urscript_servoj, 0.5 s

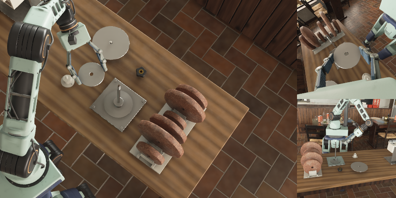R joints -34 39 8 97 -33 85 -24, 398 138 215, -10 -71 -69, -99 14 -1, 94. Torso joints 405. Base. Camera 116 -355 1563, 27 20 -94, 77 -64 8
servoj([-0.5996, 0.6847, 0.1467, 1.6976, -0.5724, 1.4783, -0.4126])
rq_move(80)
set_torso([0.405])
set_base([0.000, 0.000, 0.0000])

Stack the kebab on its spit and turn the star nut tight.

servoj([-0.4817, 0.4773, 0.1201, 1.9089, -0.7821, 1.3136, -0.6651])
rq_move(98)
